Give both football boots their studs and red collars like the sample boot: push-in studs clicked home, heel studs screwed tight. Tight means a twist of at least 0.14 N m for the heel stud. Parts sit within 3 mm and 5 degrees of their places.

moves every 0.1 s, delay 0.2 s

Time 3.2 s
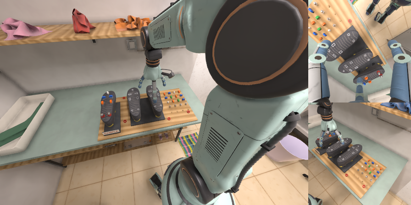C548 R499594357501600500419500441142t500418647i571541647m429541647e531509279

hold
B501501495
B505503484
B509507468
B513510454
B516512442
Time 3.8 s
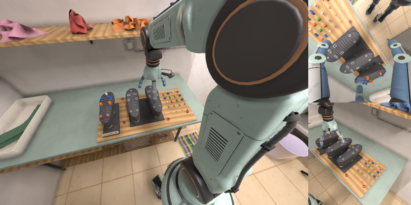C548 R499593357500600500419500441142t500418647i571541647m429541647e530509279

B519513435
B520513431
B519513432
B517512438
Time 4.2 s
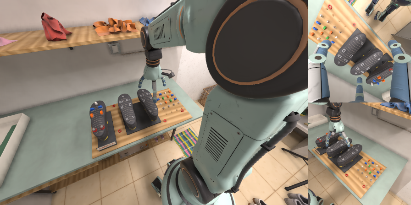C548 R499593357500600500419500441142t500418647i571541647m429541647e530509279

B515510447
B512508460
B507505474
hold
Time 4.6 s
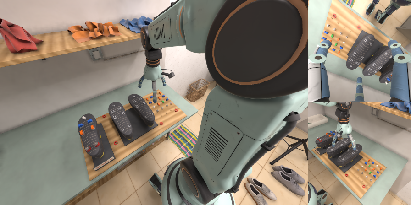C548 R499594357500600500419500441142t500418647i571541647m429541647e531508279

hold
hold
hold
hold
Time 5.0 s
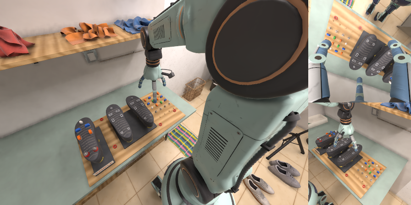C548 R499593357500600500419500441142t500418647i571541647m429541647e530509279

hold
hold
hold
hold
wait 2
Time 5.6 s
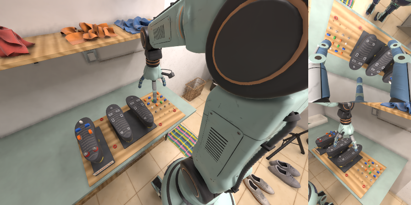C548 R499594357500600500419500441142t500418647i571541647m429541647e531509279

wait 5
R501503500500501500500t500505500i495497500m505497500
R502507499t500512500i490494500m510494500
R503512498500502500500i490494500m510494500
R504518497500503500500t500509499i491495499m509495499
R506525497500503500500t500506500i491495500m509495500
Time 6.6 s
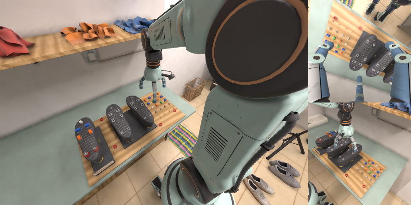C548 R500597357500600500418500443126t500429647i562535647m438535647e530509279

R508530496500503500500t500506500i490495500m510495500
R508532496500503500500t500506500i490494500m510494500
R508531495500503500500t500507500i490494500m510494500
R508531495500503500500t500508500i490494500m510494500
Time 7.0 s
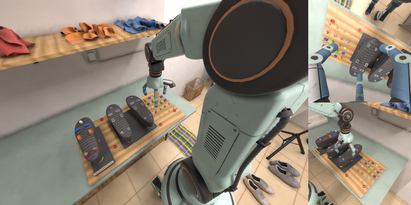C548 R503609355500600500416500446104t500436647i551529647m449529647e530509281

R508531496500503500500t500508500i490494499m510494499
R508532496500503500500t500508500i490494495m510494495
R508532496501503500500t500508500i490494491m510494491
R507532496501503500500t500509500i488493487m512493487
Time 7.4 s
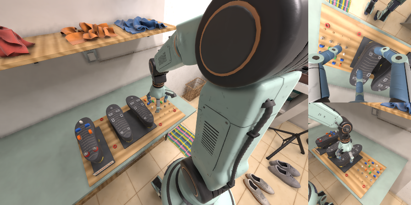C548 R507623353500600499413500450079t500446647i538522645m462522645e528510286

R506531496500503500500t500511495i490494490m510494490
R506532496500502500500t500512492i491495495m509495495
R506533497500502500500t500512489i497499499m503499499
R505533498t500513490i496498499m504498499
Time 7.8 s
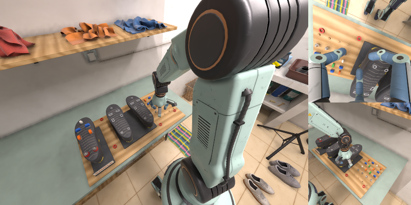C548 R510638351500600500411500454050t500459642i525514633m475514633e526513293

R504532498501501500500t500510494i498499500m502499500
R503532498t500507497
R503533498t500500502i497498499m503498499
R502532499500500500500t500503499i487492492m513492492
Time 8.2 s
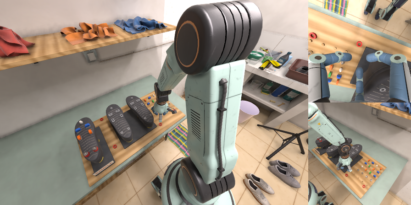C548 R511652350500600500410500455036t500473633i522513633m478513633e523517303

R502529499t500498499i501500500m500500499
R501523499t500502499i503502502m497502502
R500518499t500501500m493504504
R500511500
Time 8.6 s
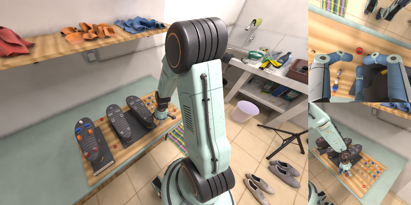C548 R512665350500600500411500455030t500473633i519511631m482511631e520524313

R500506500
hold
hold
R500500500
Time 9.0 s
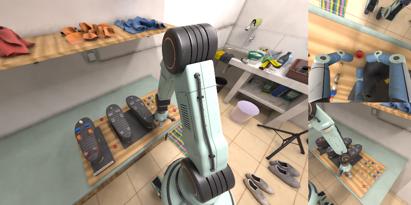C548 R512669350500600500410500455034t500475633i521512633m478512633e519526316

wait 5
R501507500
R502513501
R501515501
R500514500
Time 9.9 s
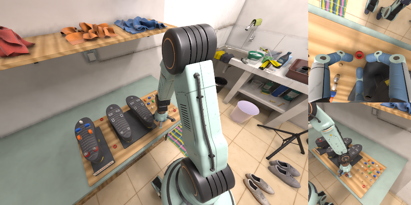C548 R513671350500600500411500455034t500475633i521512633m478512633e519528319

R500510500
R500506500
hold
R500501500
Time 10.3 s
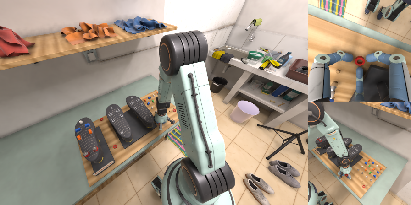C548 R513676350500600500411500455034t500475633i521512633m478512633e518531322

hold
Ri501500500
Rt500506500i496497500m504498500
hold
Rm504498500
Rt500503500i496498500m504498500
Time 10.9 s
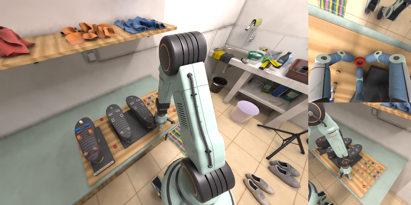C548 R513676350500600500411500455027t500479632i519511632m481511632e518531322

Rt500502500i496498500m504498500
Rt500503500i496498500m504497500
Rt500499500i499500500m500499500
Rt500500499i497499498m502498498
Rt500502498i496498497m504498497
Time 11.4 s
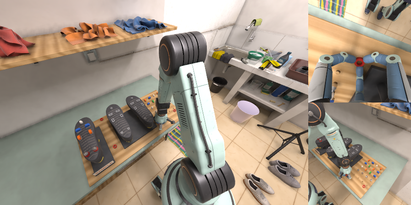C548 R513676350500600500411500455020t500482633i516509633m484509633e518531322

R500501500
Rt500503499i496498498m505498498
hold
R500500500
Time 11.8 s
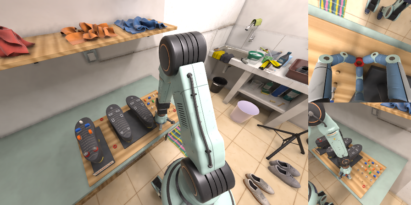C548 R513676350500600500410500455019t500482632i515508632m485509632e518531322

R500497500
R500494500
R500492500
R500491500
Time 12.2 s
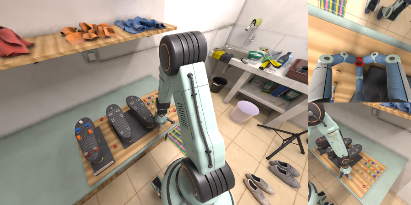C548 R513675350500600500411500455019t500482632i515508632m485509632e518530321

R500488500
R500485500500501500500
R500480500500503500500
R499474499500505500500
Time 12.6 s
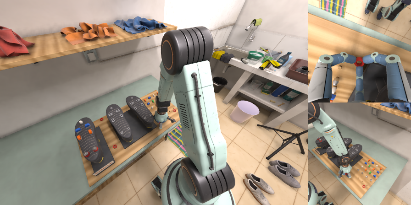C548 R513670350500600500410500456019t500482632i515508632m485509632e519527317

R498465499500506500500
R496457498499508500500
R492451497499509500500
R487450495499509500500
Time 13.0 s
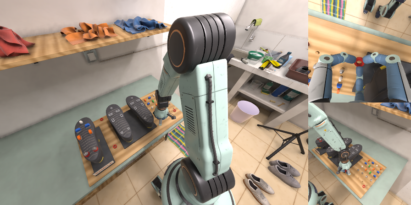C548 R512654350500600500406500465019t500482632i515508632m485509632e523518304

R478453493499510500500
R470458490500510500500
R462472487500510500500
R458486485499509500500
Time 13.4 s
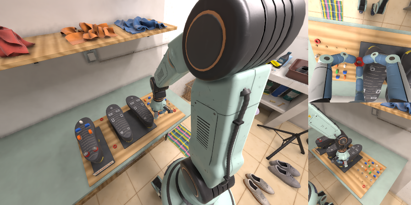C548 R503634347500600501402500479019t500482632i515508632m485509632e526511288

R463500487499508500500
R473508491499507501500
R485510495499504501500
R495507498500502501500i497497499
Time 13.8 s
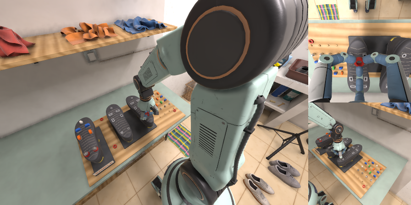C548 R488632341501600500400501492019t500482632i515508632m485509632e523511287

R499504500
hold
hold
hold
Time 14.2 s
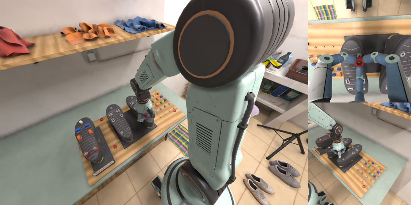C548 R486634341500600500400500494019t500482632i516507633m485509632e522512288

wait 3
R500501499i495498497m503497498
R500503498
R500506499
R500508500
R501508500
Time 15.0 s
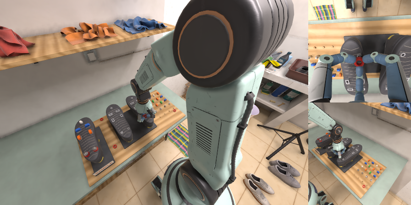C548 R486635340500600500400500494019t500482632i515508632m485508632e522512289

R501507500
R500505500
R500504500
hold
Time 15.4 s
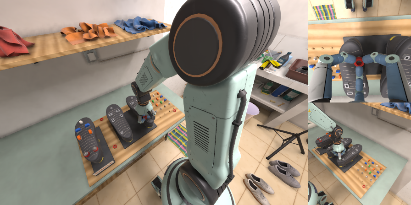C548 R486638340500600500400500494019t500482632i515508632m485508632e521513290

hold
hold
R499501500
R499503500
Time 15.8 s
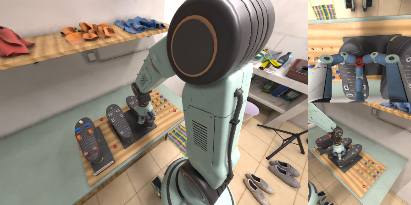C548 R486639340500600500400500494019t500482632i515508632m485508632e520513291

R500503500
R500502500
hold
hold
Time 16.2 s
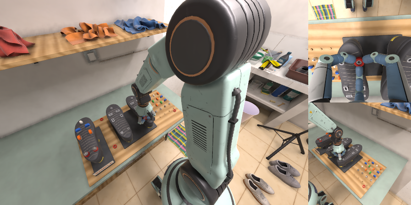C548 R486640340500600500400500494019t500482632i515508632m485508632e520513291

hold
Rt500501499i498499499m502499499
R500499500t500500499i499500500m501500500
R500498500t500498500i502501500m498501500
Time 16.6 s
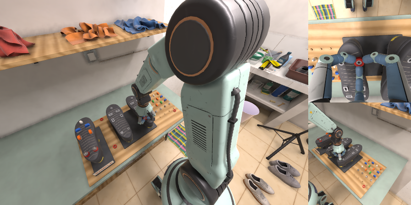C548 R486640340500600500400500494019t500482632i515508632m485508632e520513292

R500498500t500496500i504502500m496502500
R500497500t500493501i507504500m494504500
R500495500t500495500
R500491500i503503500m497502500
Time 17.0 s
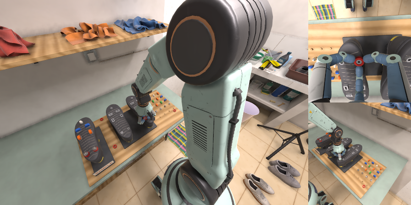C548 R486639340500600500400500494027t500477632i519510632m481510632e520513291

R502487501
R509488507499499500500
R519491514499497500500
R529495522500496500500
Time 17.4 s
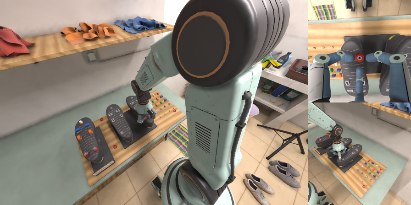C548 R488634342500600500400500493034t500475632i521512632m478512633e523512289

R538499529500495499500
R544502533500495499500
R548505536501495499500
R549508537501494499500
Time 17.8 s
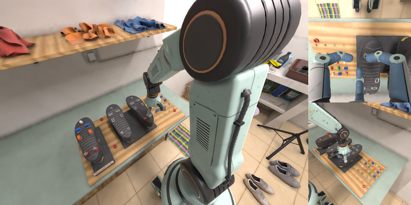C548 R504633353500600499401499486034t500475632i521513632m478512632e525513292

R548512536500494499500
R547518535501494499500
R544523533501494499500
R541530531501494499500
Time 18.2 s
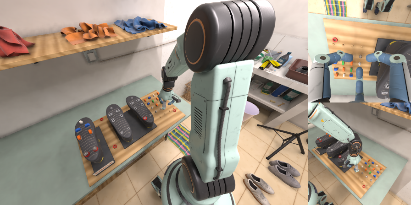C548 R525639369499600499403499477034t500475632i521513632m478512632e530517305

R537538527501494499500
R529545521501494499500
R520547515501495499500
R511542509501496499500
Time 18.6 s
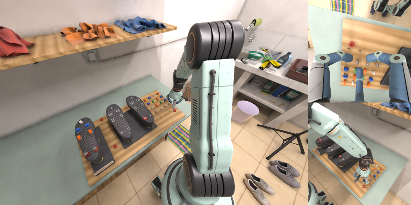C548 R541654380500600499405499468034t500475632i521513632m478512632e535528322

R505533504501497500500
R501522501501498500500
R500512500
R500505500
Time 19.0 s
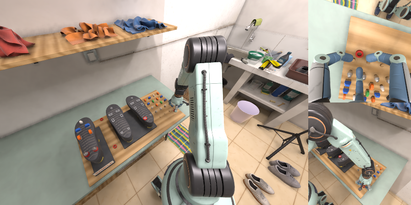C548 R545669383500600499407500463034t500475632i521513632m478512632e537536331

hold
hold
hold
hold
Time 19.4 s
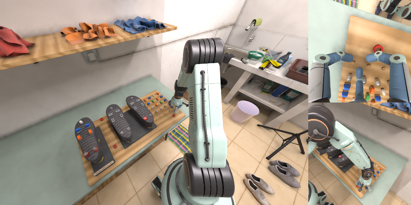C548 R545670383500600500407500463034t500475632i521513632m478512632e537537332

hold
hold
R499497495
R498494489
R495495478
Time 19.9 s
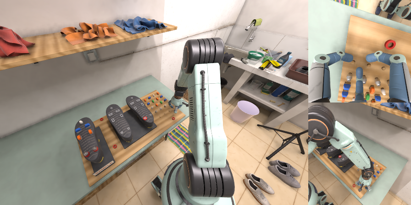C548 R544670382500600500407500463034t500475632i521513632m478512632e537536331

R493498468
R493502466
R494505469
R496506480
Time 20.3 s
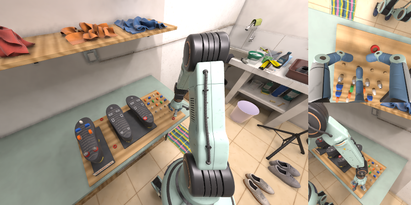C548 R542669370500600500407500463034t500475632i521513632m478512632e535531326

R499506491
R500504497
hold
hold
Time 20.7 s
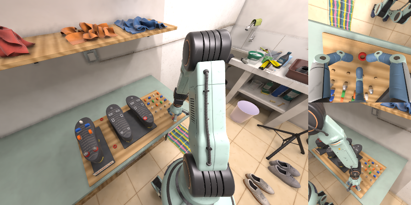C548 R541671364500600500407500463034t500475632i521513632m478512632e534531325

hold
R500501500
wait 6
R498504497
R496508494
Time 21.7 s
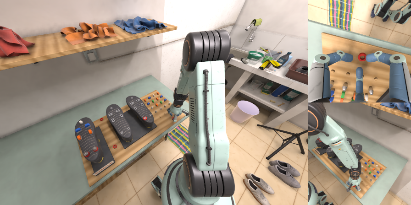C548 R541671364500600500407500463034t500475632i521513632m478512632e534531326

R497510495
R499509498
R500507500
R500504500
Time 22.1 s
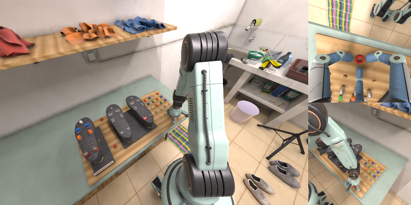C548 R539675362500600500407500463034t500475632i521513632m478512632e534533328

hold
hold
Rt500506500i496498500m504498500
hold
Ri496498500m504498500
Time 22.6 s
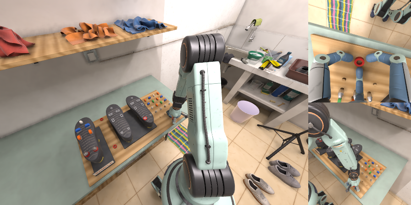C548 R539676362500600500407500463034t500475632i521512632m478512632e534533328

Rt500503500i496497500m504498500
Rt500502500i496497500m504498500
Rt500503500i496497500m504498500
Rt500499500i499500500m501500500
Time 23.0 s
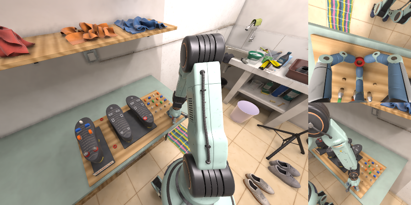C548 R539676362500600500407500463022t500481632i516510632m483509632e534533328

Rt500501499i497499498m503499498
Rt500502498i496498497m504498497
hold
Rt500503499i496497498m504498498
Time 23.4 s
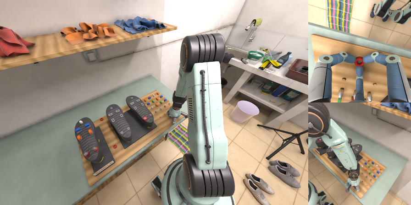C548 R539676362500600500407500463020t500481632i515509632m485509632e534533328

hold
Ri496498498
Rm504498498
R500499500
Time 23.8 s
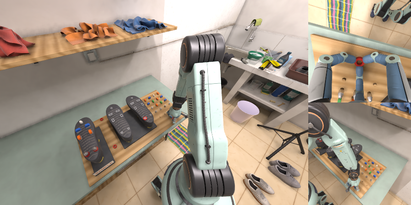C548 R539676362500600500407500463019t500482632i515508632m485508632e534534328

R500497500
R500494500
R500492500
R500490500
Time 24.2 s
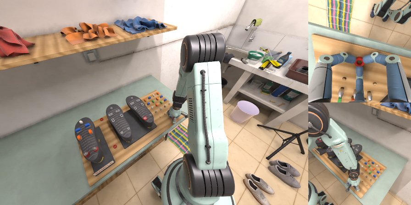C548 R539675362500600500407500463019t500482632i515508632m485508632e534532327

R501487500
R500482500
R499478499
R497471499
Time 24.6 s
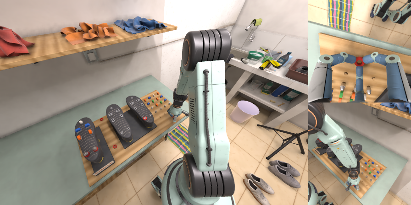C548 R539669362500600500407500463019t500482632i515508632m485508632e534529323

R494462498
R488455496
R481454493
R472457490
